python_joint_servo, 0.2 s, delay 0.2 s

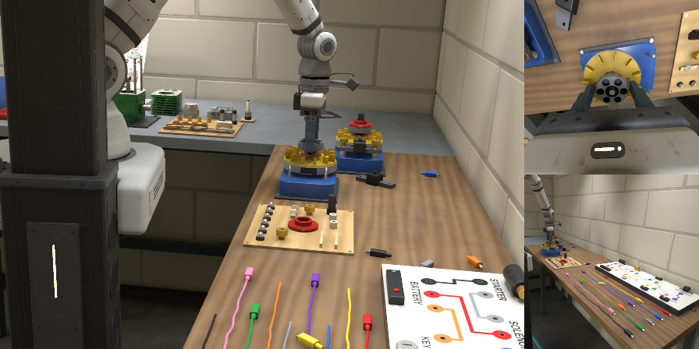R joints 58 36 107 0 37 44, 338 -439 100, 0 0 -100, -98 20 0, 66. Torso joints 548. Base. Camera -1195 -299 473, 96 -2 -28, -1 -100 4
arm.servo_j([1.006, 0.625, 1.865, 0.002, 0.649, 0.761])
arm.gripper.move(0.066)
torso.move(0.548)
base.move(0.000, 0.000, 0.000)

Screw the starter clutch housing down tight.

arm.servo_j([1.007, 0.625, 1.864, 0.005, 0.652, -0.181])
